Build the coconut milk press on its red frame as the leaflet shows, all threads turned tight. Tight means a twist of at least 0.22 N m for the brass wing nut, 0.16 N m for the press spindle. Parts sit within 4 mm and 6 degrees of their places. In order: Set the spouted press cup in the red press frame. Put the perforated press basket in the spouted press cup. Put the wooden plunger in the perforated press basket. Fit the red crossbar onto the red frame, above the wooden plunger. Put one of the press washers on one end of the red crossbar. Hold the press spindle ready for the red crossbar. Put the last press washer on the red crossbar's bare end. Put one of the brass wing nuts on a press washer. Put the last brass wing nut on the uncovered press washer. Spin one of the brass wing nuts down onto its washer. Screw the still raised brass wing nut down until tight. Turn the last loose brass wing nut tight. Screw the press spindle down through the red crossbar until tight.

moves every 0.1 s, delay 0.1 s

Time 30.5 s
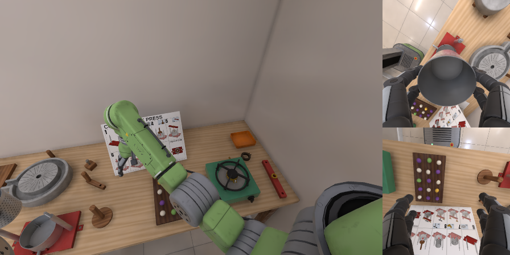C543 R449640344500600500406500466126t518428647i518572646m482573647r482428647e504603294 L345629300499600500427500568088t519553648i518450647m482450647r482552647e407590258

hold
hold
hold
hold
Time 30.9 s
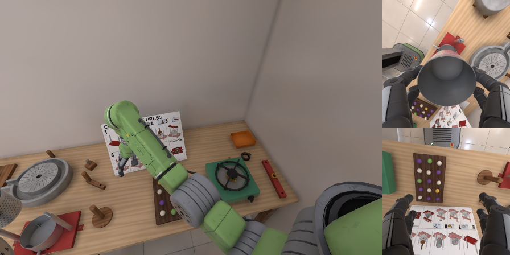C543 R449640344500600500406500466126t518428647i518572646m482573647r482428647e502603294 L344628300499600500427499568088t519553648i518450647m482450647r482552647e405590258

L498507501
L499514501500499499500
L500516501
L500513501500499500500
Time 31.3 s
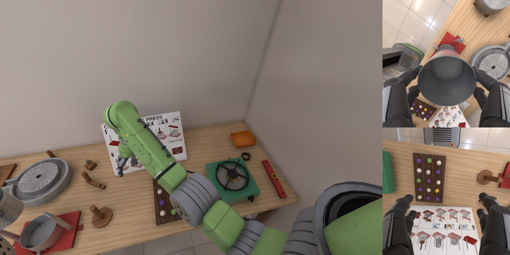C543 R449640344500600500406500466126t518428647i518572646m482573647r482428647e503603294 L344632300500600500427500568088t519553648i518450647m482450647r482552647e406592258

L501507501500499500500
L502501500
hold
hold
